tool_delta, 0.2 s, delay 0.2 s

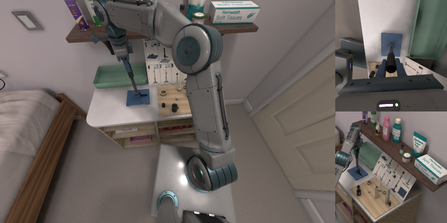R -198 365 494, 1 100 0, -26 0 97, 25. Camera 1305, 0 84 54, 100 0 0

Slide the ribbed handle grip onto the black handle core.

R501500517500500500475
